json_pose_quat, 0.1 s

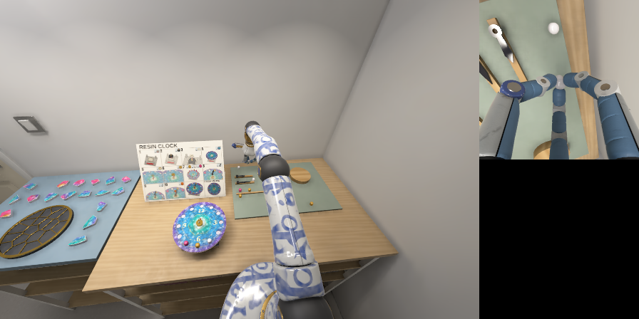R 750 12 89, 22 0 -98, 70 -70 16, 10, tips 0 -12 146, 13 7 146, -11 6 146. Base. Camera 26 142 705, 77 -8 -64, -10 -99 0
{"arm": {"position": [0.750, 0.012, 0.089], "rotation": [0.045, 0.916, 0.387, 0.102], "gripper": 0.010, "thumb": [0.000, -0.012, 0.146], "index": [0.013, 0.007, 0.146], "middle": [-0.011, 0.006, 0.146]}, "base": [0.000, 0.000, 0.000]}

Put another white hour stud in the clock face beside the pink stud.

{"arm": {"position": [0.733, 0.026, 0.137], "rotation": [0.046, 0.927, 0.359, 0.097], "gripper": 0.000, "thumb": [0.000, -0.003, 0.142], "index": [0.001, 0.001, 0.140], "middle": [0.001, 0.000, 0.140]}}
